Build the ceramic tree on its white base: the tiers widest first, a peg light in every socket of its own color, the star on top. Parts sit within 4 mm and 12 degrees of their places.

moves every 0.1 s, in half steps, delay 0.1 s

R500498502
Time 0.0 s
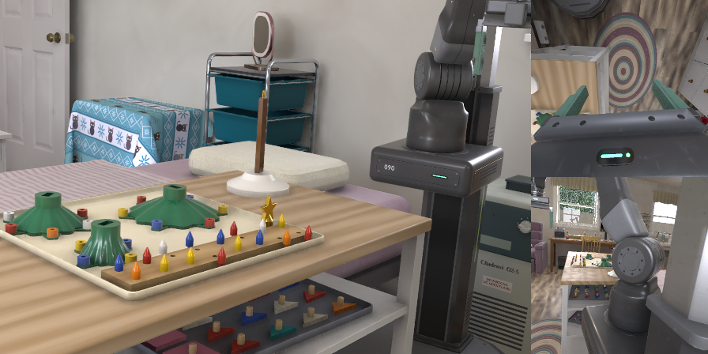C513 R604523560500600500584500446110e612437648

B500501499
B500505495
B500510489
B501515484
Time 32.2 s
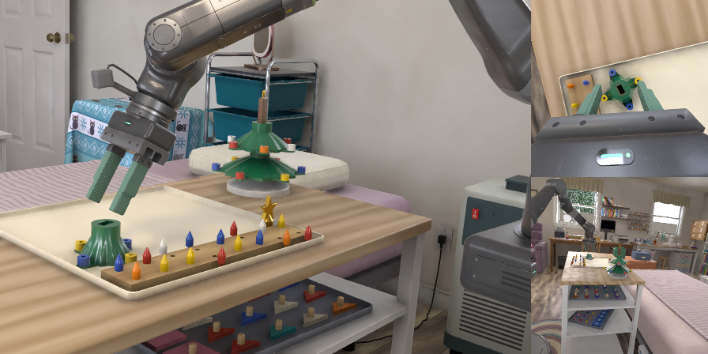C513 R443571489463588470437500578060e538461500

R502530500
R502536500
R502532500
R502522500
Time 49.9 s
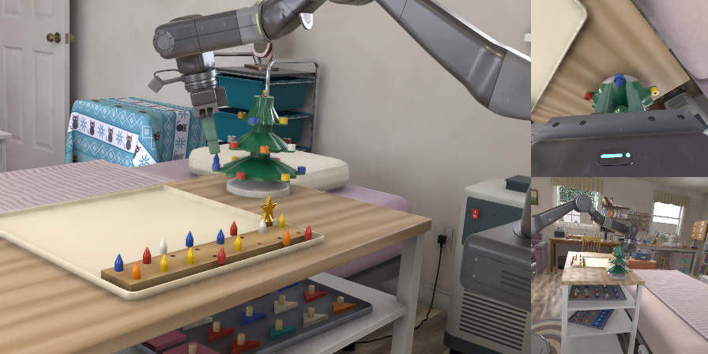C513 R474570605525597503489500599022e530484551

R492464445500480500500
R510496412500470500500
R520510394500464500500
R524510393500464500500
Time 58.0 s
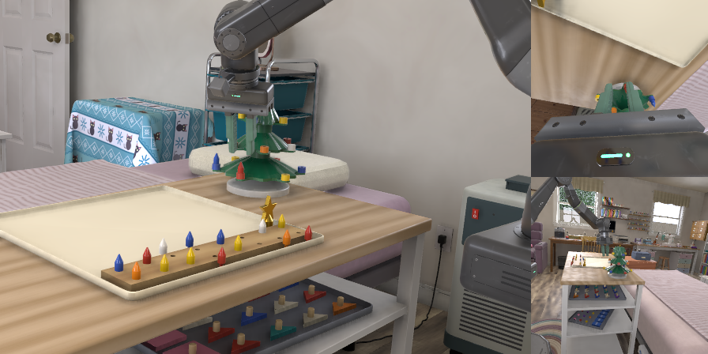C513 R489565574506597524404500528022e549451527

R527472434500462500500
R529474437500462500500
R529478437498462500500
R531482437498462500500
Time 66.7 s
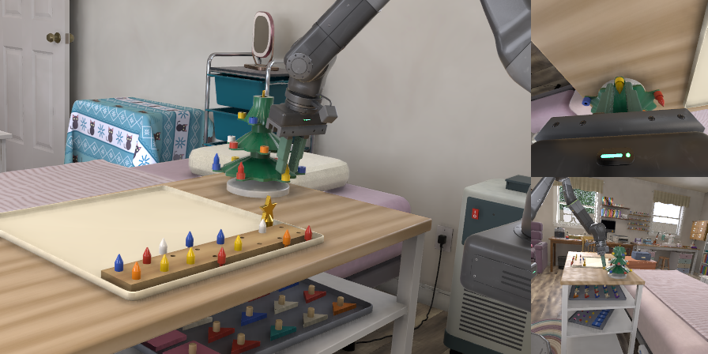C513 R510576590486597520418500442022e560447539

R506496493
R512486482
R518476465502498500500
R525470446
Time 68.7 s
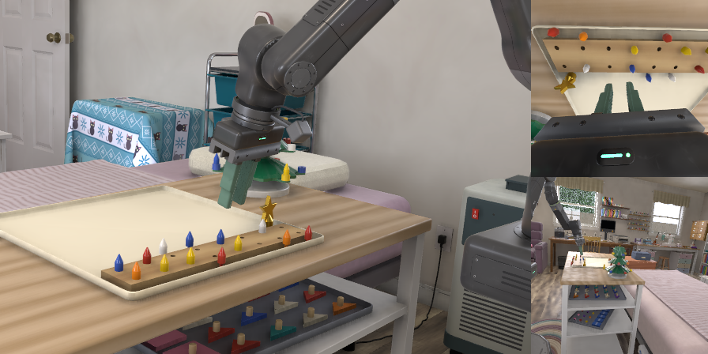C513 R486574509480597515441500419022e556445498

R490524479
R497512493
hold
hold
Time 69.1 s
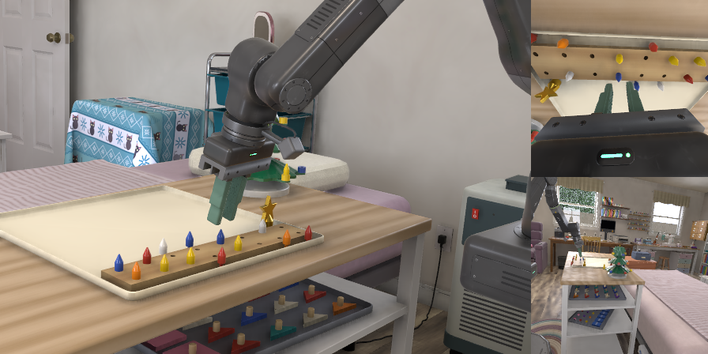C513 R483578505480597515442500419022e552449494

hold
hold
R502500502
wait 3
R502514500
R504526501
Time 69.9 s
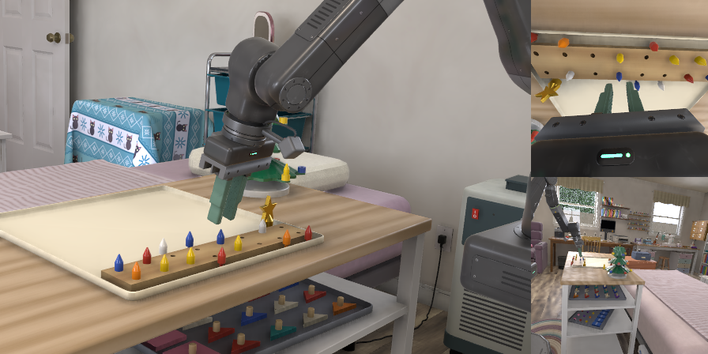C513 R483578505480597514442500419022e552449494

R504528501
R502526500
R502520500
R502514500500500500486
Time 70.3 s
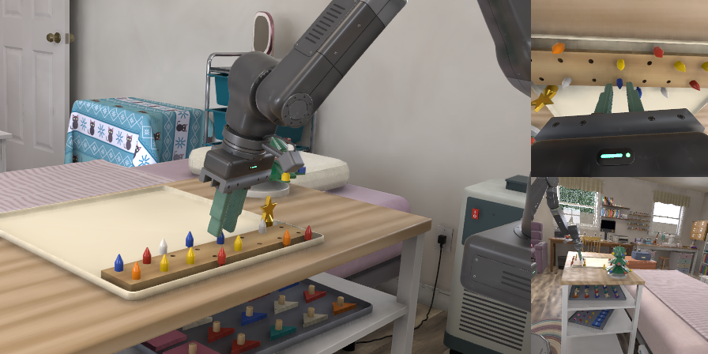C513 R484583505480597514442500419022e548452493

R502508500
R500504500
R502502500
R502502500
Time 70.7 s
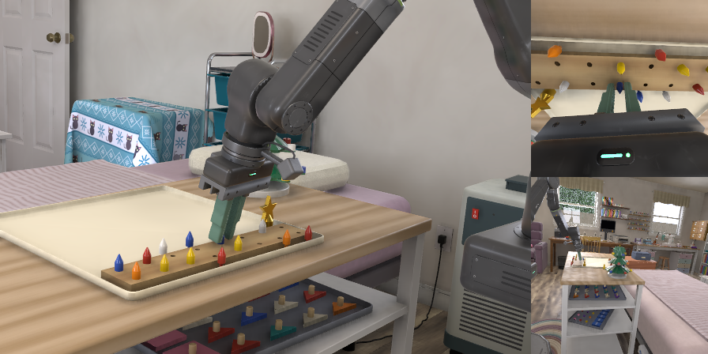C513 R484585505480597514442500419010e547453493

hold
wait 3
R502482500
R505460507500498500500
R516440530500494500500
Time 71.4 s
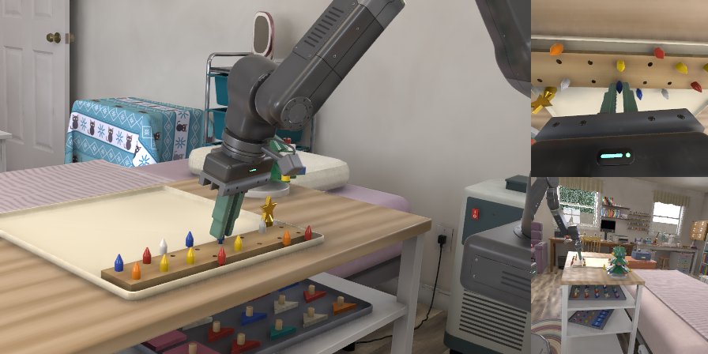C513 R484582505480597514442500418010e548452493

R526434555500490500500
R536446576500486500500
R541462589500482500500
R542472596500482500500
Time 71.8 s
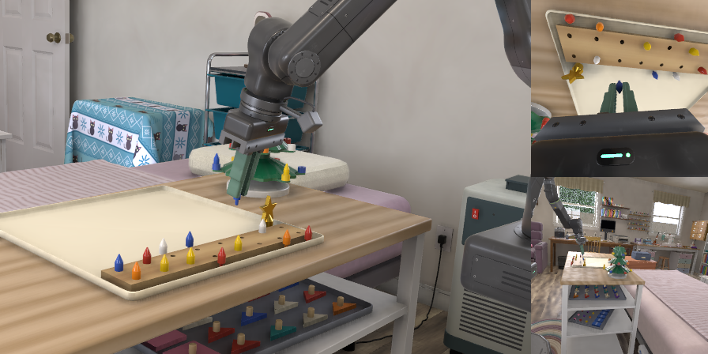C513 R489570516479597513448500414010e559443501

R544478596500482500500
R546482597500482498500
R543484598502482498500
R543486598502482500500
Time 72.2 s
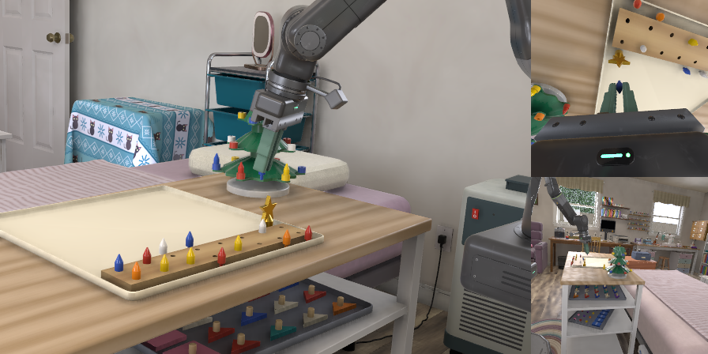C513 R499564540477597509462500407010e567438513

R545486599500480500500
R547486599500480500500
R545484599502482500500
R544486596502482498500
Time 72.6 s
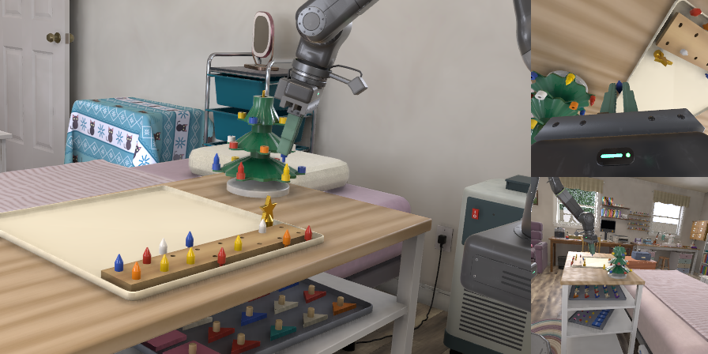C513 R509561562475597505476499403010e573436523

R544488596500480498500
R543490600500480500500
R541490600502482500500
R537496601502480500500
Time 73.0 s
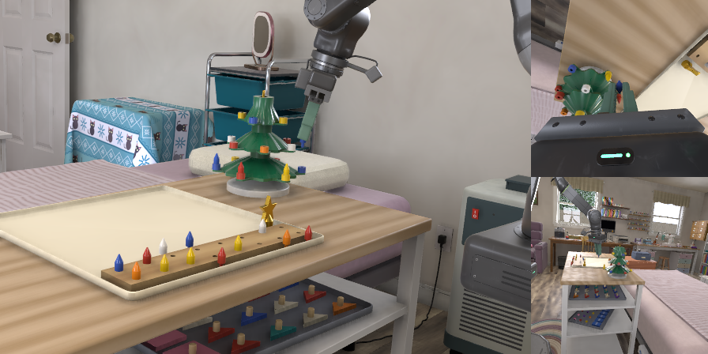C513 R518558585475597502491499400010e577436534

R531506599500480500500
R513532589500482498500
R494552572502484498500
R484554544502490500500
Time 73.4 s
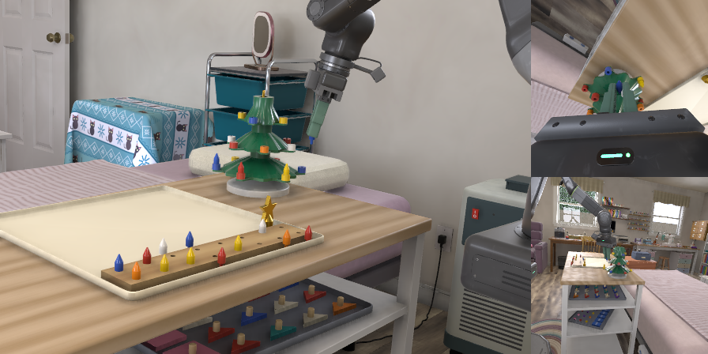C513 R522562605475597498505499400010e576441547

R484544517
R491524502
R498508500
hold
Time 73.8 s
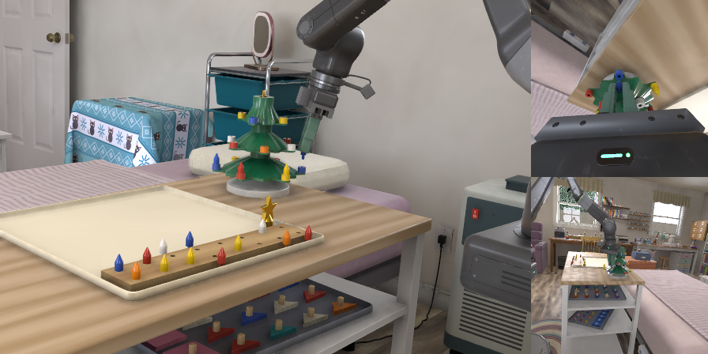C513 R519570610475597498508500400010e570448555

hold
hold
hold
R499500496
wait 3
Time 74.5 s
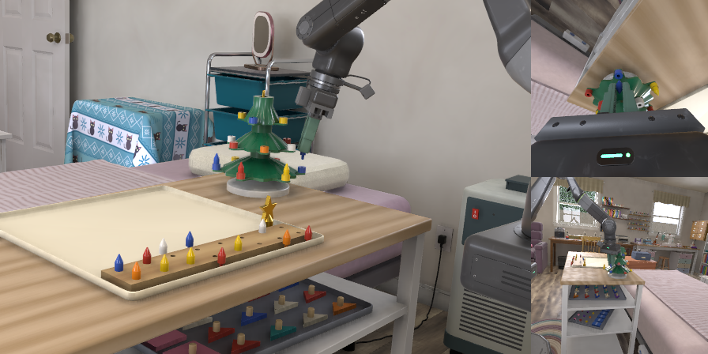C513 R519570609475597498508500400010e569448555

R502516498
R502528500
R502522500
R500510500
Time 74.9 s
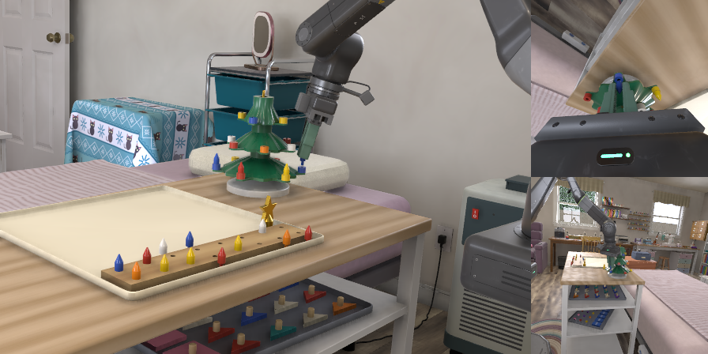C513 R519573609475597498508500400010e568449556

R502506498
R500506498
R500506498
R500506498
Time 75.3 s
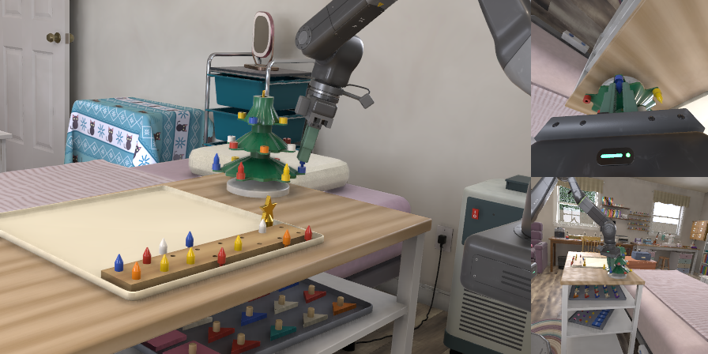C513 R519574609475597498508500400010e568450557

R502506498
R502506498
R502506500
R500506500
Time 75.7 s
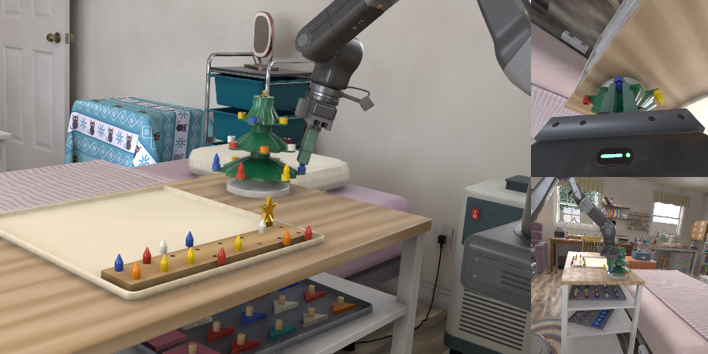C513 R519576609475597498508500400010e567450557

R500504498
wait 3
R502502498500500500512
hold
hold
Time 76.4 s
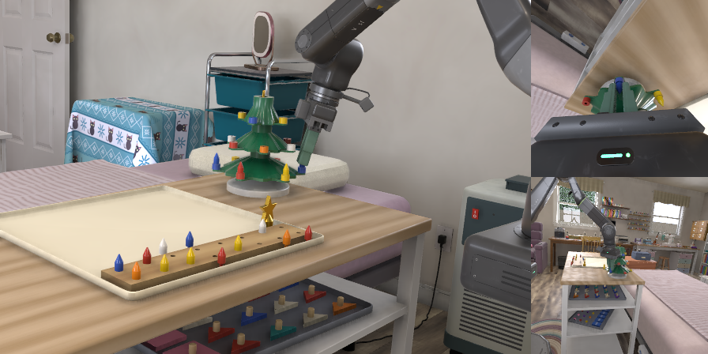C513 R519576609475597498508500400010e567451557

hold
hold
hold
R506492499
R518480500
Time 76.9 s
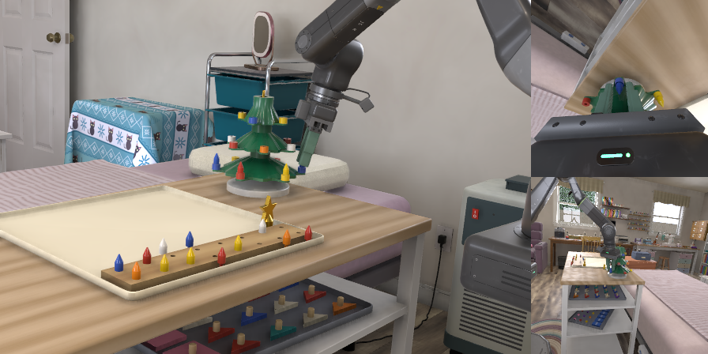C513 R519576609475597498508500400022e567451557

R531462497500496500500
R538442488500492500500
R527446461500484500500
R504474419500474500500
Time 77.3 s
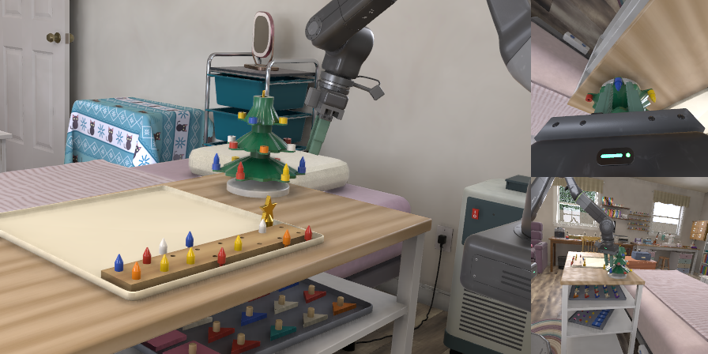C513 R525568609475597497511500401022e573445554

R488500393500466500500
R485508386500462500500
R487510386500462500500
R489510387500464500500
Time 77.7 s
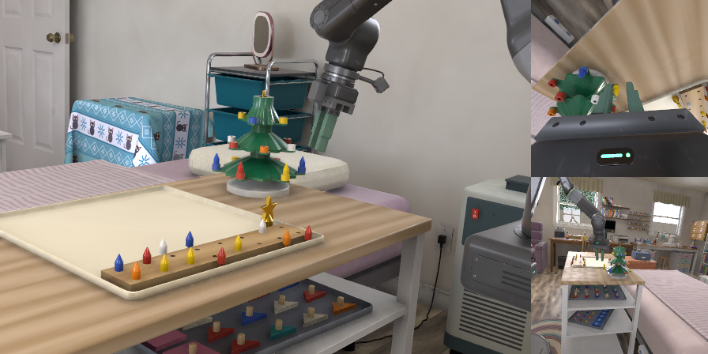C513 R524565588476597492534500406022e575440542

R491512387498464500500
R491512387498464500500
R491512387500464500500
R491512387500464500500
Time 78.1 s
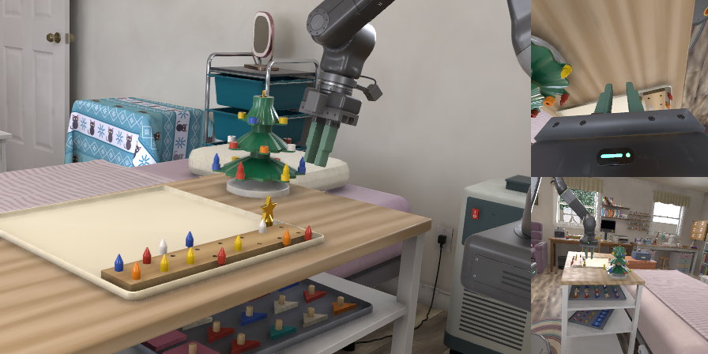C513 R521567563480597486559500419022e574437532

R490514389498464500500
R492516390498464500500
R492520391500466502500
R491524395500466502500
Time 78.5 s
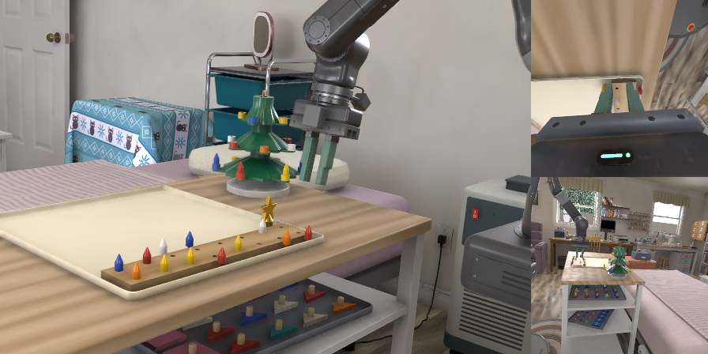C513 R519570538485597481579500439022e572436521

R493530414498472500500
R496534444498482500500
R498528471498490500500
hold
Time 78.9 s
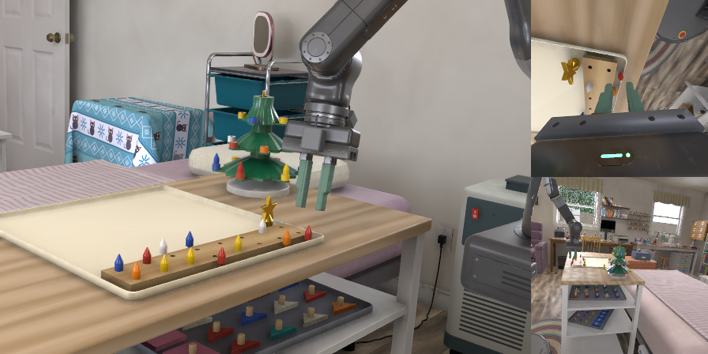C513 R518576519490597478590500457022e566439513

hold
R502500500
hold
R502508500
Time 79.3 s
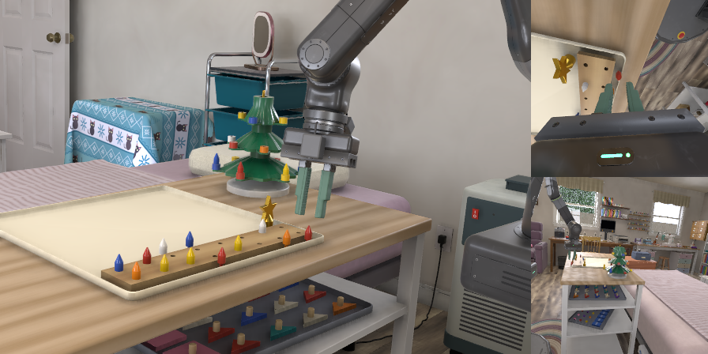C513 R517578518490597477591500458022e564440513

R503518503
R503526503
R502528500
R502524500
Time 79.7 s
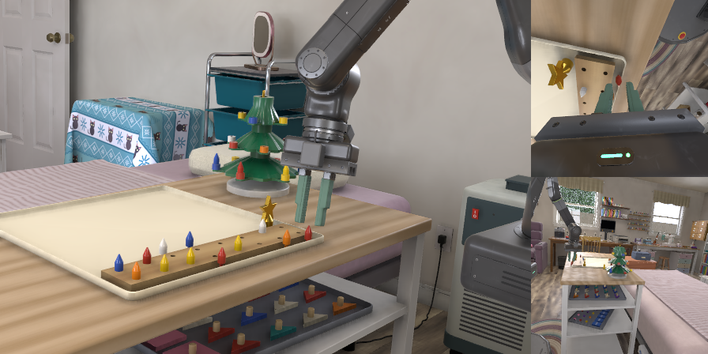C513 R518582518490597477591499458022e561441514

R502518500
R502512500500500502486
R502506500
hold
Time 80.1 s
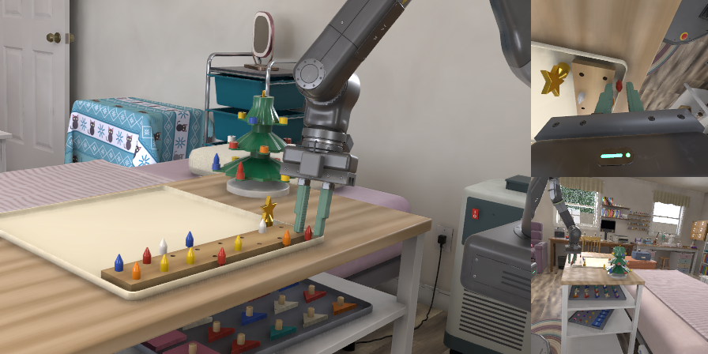C513 R518585518489597477591500458022e557444514

R502502500
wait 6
R502502502
hold
hold
hold
R504484501
R503464505
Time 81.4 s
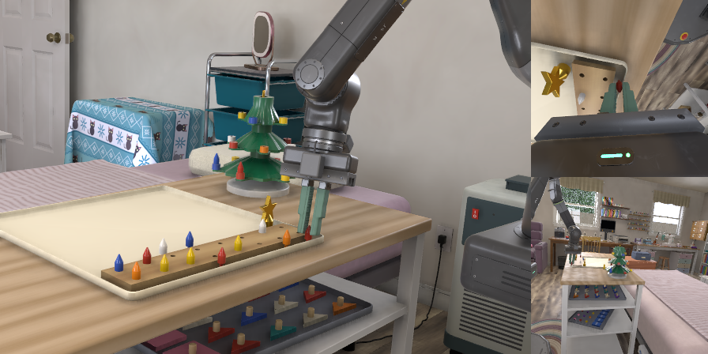C513 R518585518489597477591500458010e557444514

R504446526
R507438551
R509444576
R513458589
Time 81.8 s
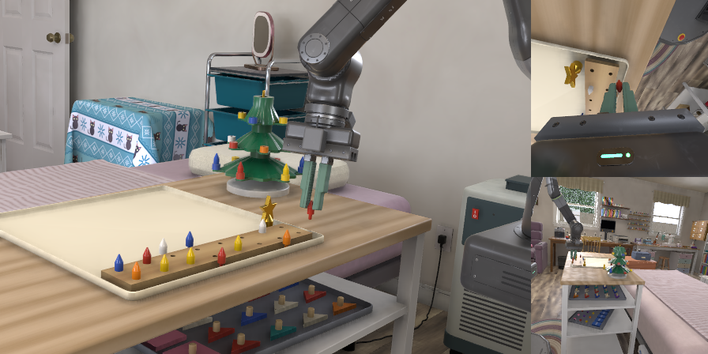C513 R518574524489597477591500458010e567438516

R511470597
R510476599
R512480601
R512484599
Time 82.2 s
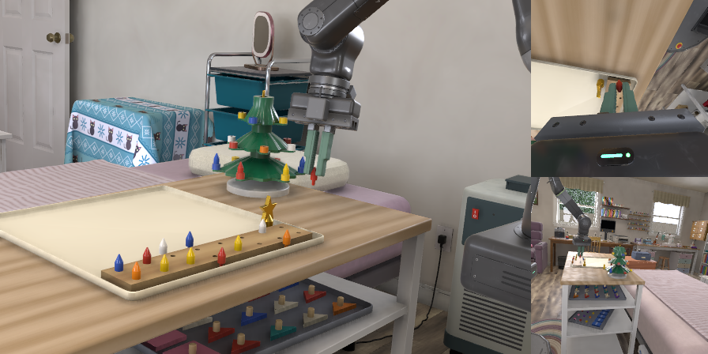C513 R520566545489597477591500458010e573436525

R512486599
R512486599
R512486601
R510486601
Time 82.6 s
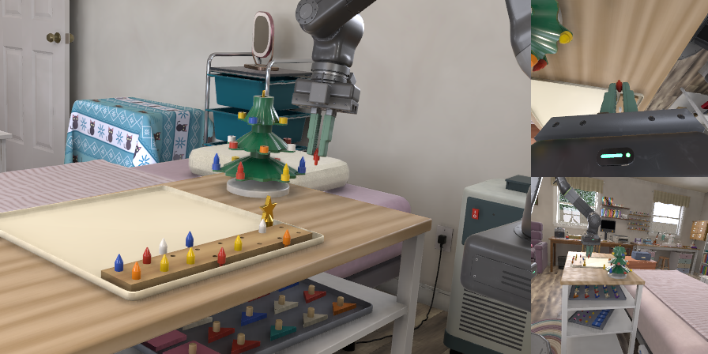C513 R523562567489597477591500458010e574438536

R510486599
R508488600
R502490601
R498494600
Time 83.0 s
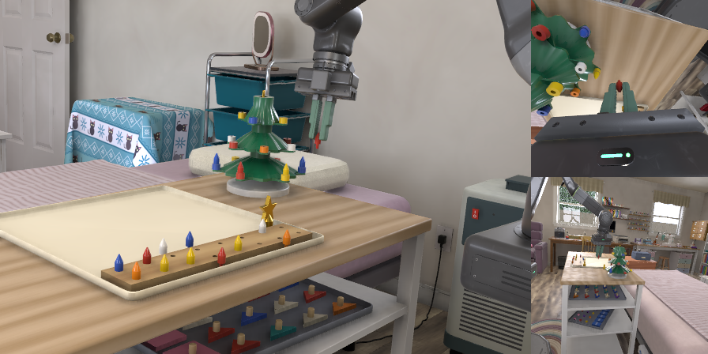C513 R524559590489597477591500458010e573442547

R490500598
R482504598
R468514593
R456524584
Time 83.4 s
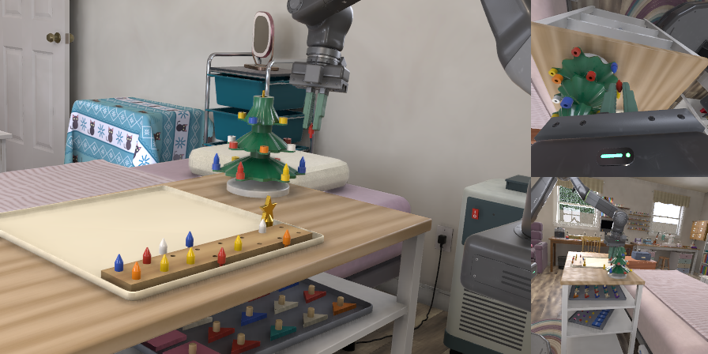C513 R522558613490597477591500458010e569451560

R446536568
R444542547
R456538515
R472530489502500500500
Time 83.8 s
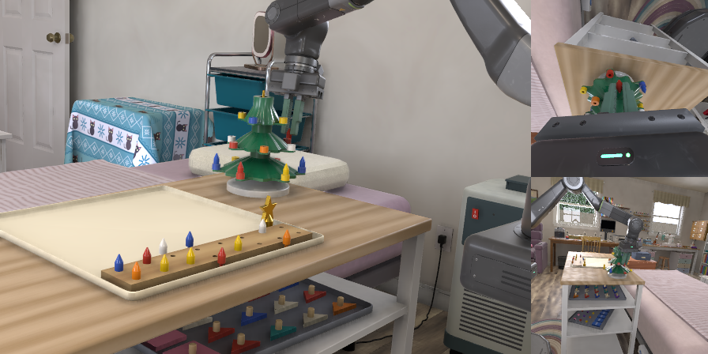C513 R511565628490597477591500458010e560466571

R487516485
hold
hold
hold
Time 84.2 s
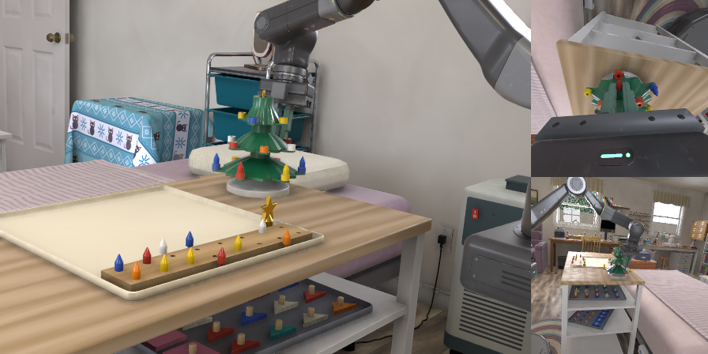C513 R507569627490597477591500458010e557468571

hold
hold
R500500498
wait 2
R500500498
hold
R500502498
R500514498
R500524498
R500522498
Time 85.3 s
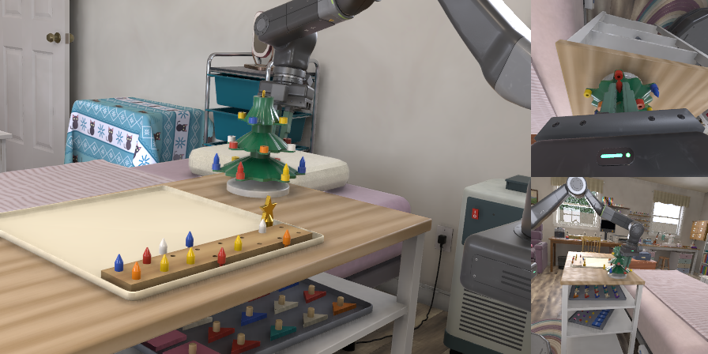C513 R507571627490597477591500458010e557469571

R500512498
R500506498
R502506498
R502506498
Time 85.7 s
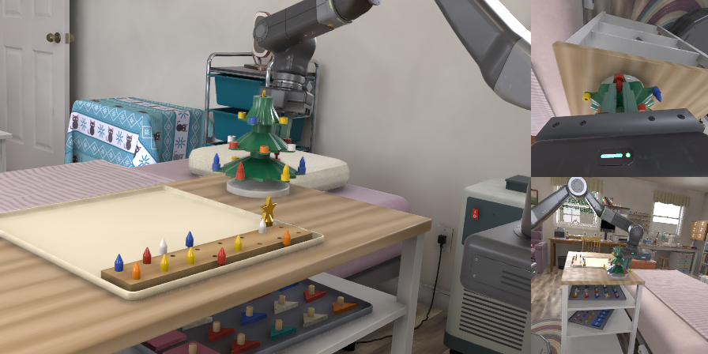C513 R506574627490597477591500458010e556470572

hold
R500506500
R500508500
R500508498
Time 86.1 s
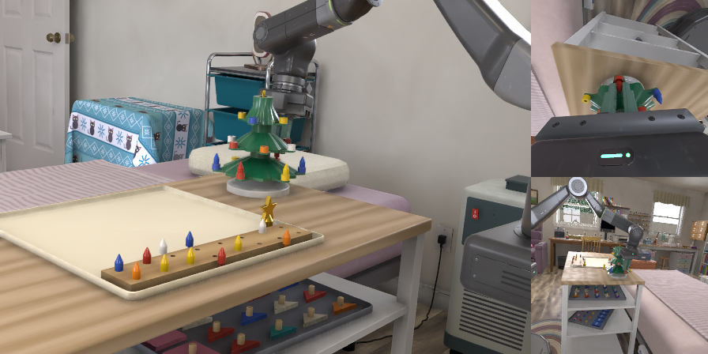C513 R506575627490597477591500458010e556471572

hold
R502502498
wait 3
R500500498500500500512
hold
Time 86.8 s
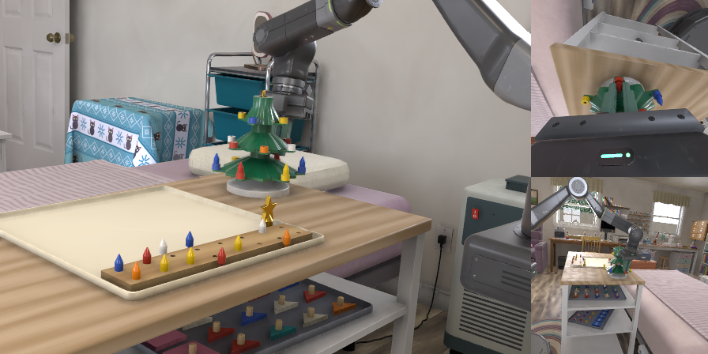C513 R506576627490597477591500458010e556471573

hold
hold
R502492500
R505474505
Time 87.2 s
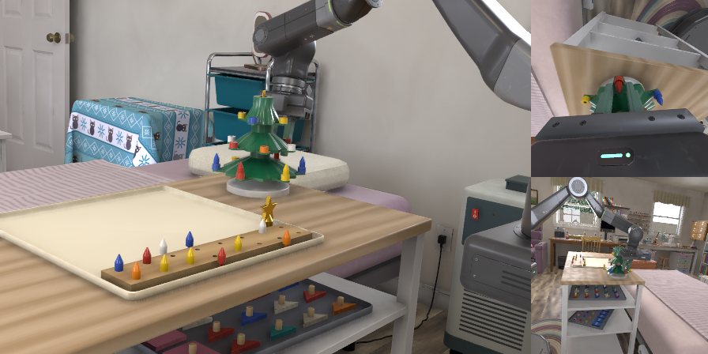C513 R506576627490597477591500458022e556471573

R509450506
R516428504500498500500
R527418488500492500500
R541420464500488500500
